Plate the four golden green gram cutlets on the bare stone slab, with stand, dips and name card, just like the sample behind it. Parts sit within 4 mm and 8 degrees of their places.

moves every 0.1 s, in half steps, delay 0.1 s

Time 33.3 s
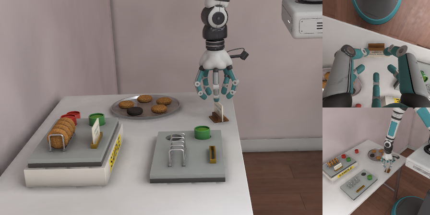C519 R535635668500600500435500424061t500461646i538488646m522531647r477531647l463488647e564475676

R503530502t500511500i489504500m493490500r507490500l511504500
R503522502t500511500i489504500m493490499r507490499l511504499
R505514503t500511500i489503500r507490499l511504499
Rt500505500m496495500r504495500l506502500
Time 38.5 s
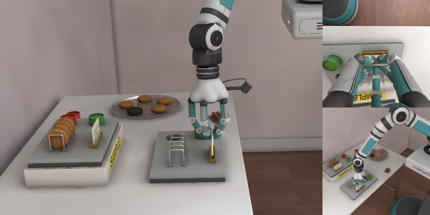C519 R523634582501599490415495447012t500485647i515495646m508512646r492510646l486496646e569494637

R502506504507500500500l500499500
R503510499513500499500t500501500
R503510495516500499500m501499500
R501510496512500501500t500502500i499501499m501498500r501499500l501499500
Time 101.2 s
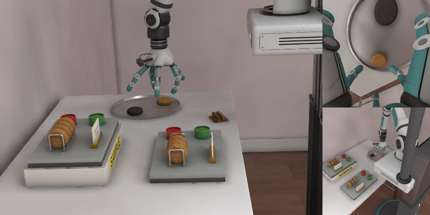C519 R490639710500600499512501599158t500381627i610464631m526537647r431594630l457486647e528485684

hold
hold
hold
hold
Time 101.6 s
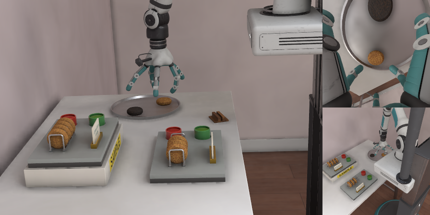C519 R489640712500600500513500599158t500381627i610464631m526537647r431594630l457486647e528486685

hold
R502498497
hold
hold
hold
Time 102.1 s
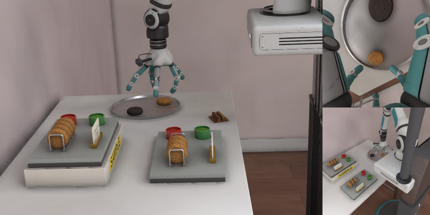C519 R489640712500600500513500599158t500381627i610464631m526537647r431594630l457486647e528486685

R501506498
R501514498
R501524498
R500532500
R503536499
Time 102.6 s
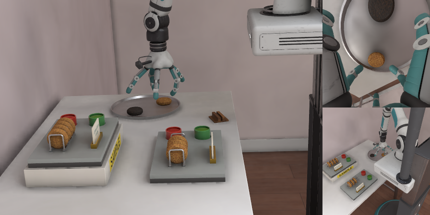C519 R489643712500600500513500599158t500381627i610464631m526537647r431594630l457486647e526488686

R503532499
R503524499
R501516498
hold
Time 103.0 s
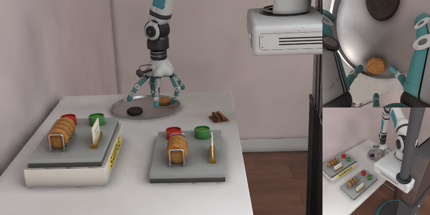C519 R489650712500600500513500599158t500381627i610464631m526537647r431594630l457486647e523494688

hold
R502498501
hold
hold
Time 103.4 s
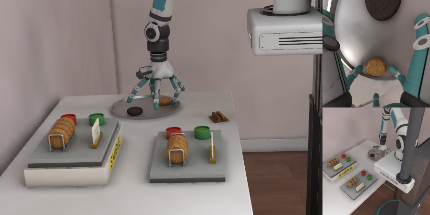C519 R489651712500600500513500599158t500381627i610464631m526537647r431594630l457486647e523495688

hold
Rm499498501l503501501
hold
Rl503501500
Rm498497500l504501500
Rm498497500l505501500
Rm498497500l504501500
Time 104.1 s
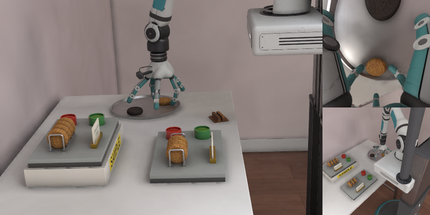C519 R489651712500600500513500599158t500381627i610464631m525534648r431594630l460487648e523495688

Rm498497500l505501499
Rm498497500l505502499
Rm498497500
Rm497497500l504501500
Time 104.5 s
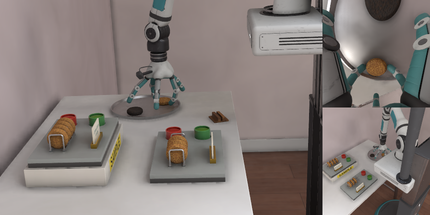C519 R489651712500600500513500599158t500381627i610464631m523531647r431594630l466489647e523495688

Rm497496499l504502499
Rm496496499l504502499
R501496498m496496498l505503498
R501484498m495496498
R502470497
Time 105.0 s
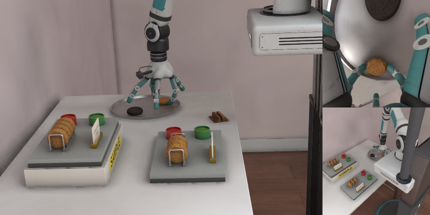C519 R489650712500600500513500599158t500381627i610464631m522529648r431594630l468489647e523495688

R505454479500496500500
R508448457498492499500
R509454424500486500500
R514468395500482500500
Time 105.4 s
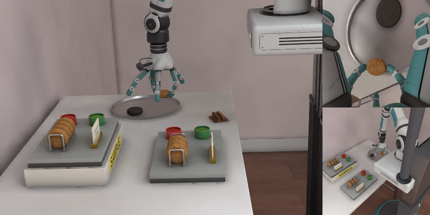C519 R490641705500600500509500600158t500381627i610464631m521529647r431594630l468489647e526487684

R517478378500480500500
R517482373498478499500
R515482372497476501500
R517482373499478502500
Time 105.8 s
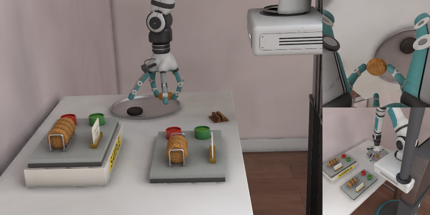C519 R493637679500600500493500600158t500381627i610464631m521529647r431594630l468489647e526479669

R517482373500478500500
R515482372498478499500
R515484372497478501500
R517484373497478501500
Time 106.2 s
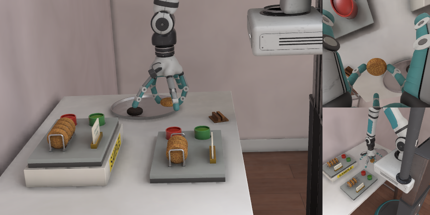C519 R496633651500600501476499597158t500381627i610464631m521529647r431594630l468489647e527474651

R517482373498476499500
R514482374498476499500
R515482372497478501500
R516484375497478501500
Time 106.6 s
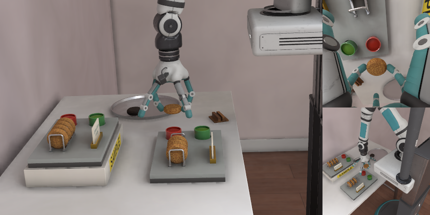C519 R499630624500600501460499592158t500381627i610464631m521529647r431594630l468489647e531471634

R515492387498480499500
R511500403498484499500
R506506436497490501500
R504510469497494501500
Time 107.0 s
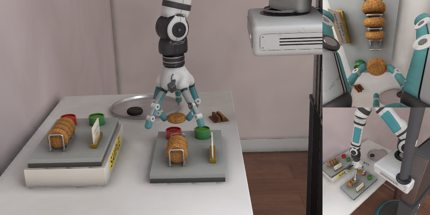C519 R502629601500600501448499585158t500381627i610464631m521529647r431594630l468489647e535471620

R501508491
R501502498
hold
hold
